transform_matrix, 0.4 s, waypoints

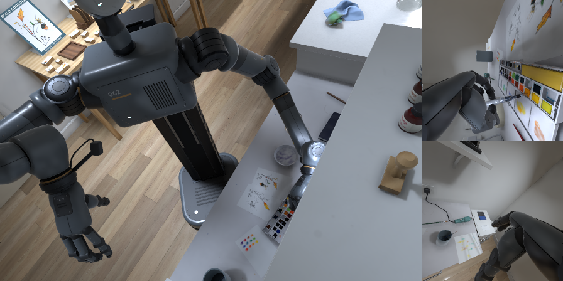R 494 -107 1258, 0 0 -100, 100 0 0, 96, tips 17 -13 122, 29 106 123, 6 107 125, -18 107 121. L 444 409 802, 74 13 -66, -30 94 -15, 1, tips 17 -33 108, 25 -57 109, 6 -44 69, -13 -41 62. Base. Camera 710 230 1796, -56 -9 -82, 17 96 -22
right matrix: 0.000 1.000 0.000 0.494 1.000 0.000 0.000 -0.107 0.000 0.000 -1.000 1.258; gripper: 0.096; thumb: 0.017 -0.013 0.122; index: 0.029 0.106 0.123; middle: 0.006 0.107 0.125; ring: -0.018 0.107 0.121
left matrix: -0.602 -0.302 0.739 0.444 -0.309 0.942 0.132 0.409 -0.736 -0.149 -0.660 0.802; gripper: 0.001; thumb: 0.017 -0.033 0.108; index: 0.025 -0.057 0.109; middle: 0.006 -0.044 0.069; ring: -0.013 -0.041 0.062
base: 0.000 0.000 0.000

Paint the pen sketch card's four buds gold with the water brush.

right matrix: 0.000 1.000 -0.001 0.494 1.000 0.000 0.000 -0.107 0.000 -0.001 -1.000 1.258
left matrix: -0.602 -0.302 0.739 0.447 -0.309 0.942 0.133 0.404 -0.736 -0.149 -0.660 0.802; gripper: 0.000; thumb: 0.018 -0.035 0.107; index: 0.025 -0.055 0.108; middle: 0.006 -0.044 0.070
